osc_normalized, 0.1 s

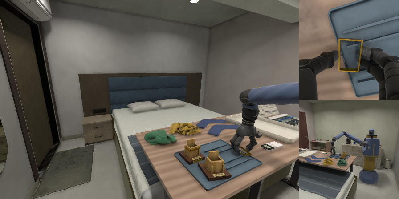R 403 -920 36, 1 0 -100, 47 88 0, 44, tips 0 -32 176, 15 34 178, -15 34 178. Base. Head -32 13. Camera 131 -58 524, 83 -51 -22, -52 -85 -1

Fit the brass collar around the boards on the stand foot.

[0.002, 0.031, 0.078, 0.000, -0.001, 0.042, 0.62, 0.000, 0.000, 0.000, 0.000, 0.000, 0.000, 0.000, 0.000, 0.000, 0.000, 0.000, 0.000, 0.000, 0.000]
